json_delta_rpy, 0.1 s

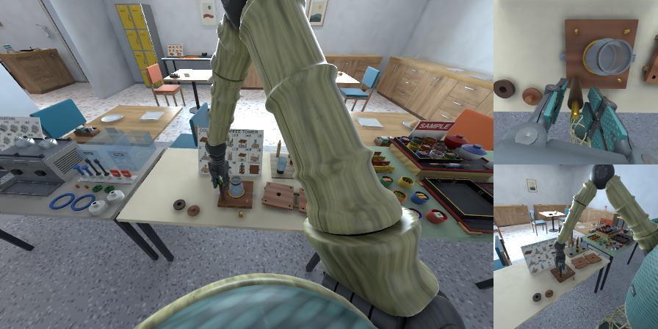R 684 -176 156, 0 1 -100, -73 -68 -1, 38. Base. Head -27 41. Camera 127 -39 772, 67 -34 -66, -45 -89 0

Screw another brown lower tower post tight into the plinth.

{"arm": {"position": {"x": -0.1, "y": -1.1, "z": 20.8}}}
